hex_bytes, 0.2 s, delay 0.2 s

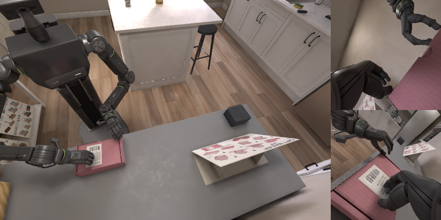R -349 783 201, -5 100 -2, 96 5 26, 27, tips 12 23 105, 16 68 107, 3 56 105, -11 56 102, -23 58 92. L -209 780 316, 55 47 -69, -13 87 48, 10, tips 13 -30 104, 18 -53 105, 3 -53 105, -10 -53 102, -23 -55 92. Base. Camera 1689, 6 84 55, 100 -7 0

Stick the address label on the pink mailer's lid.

90381D805800800800C0D8008008007FE7CC7F5800800800800800800800800800800800800800800800C477FC82580A800800800800800800800800800800800800800800800
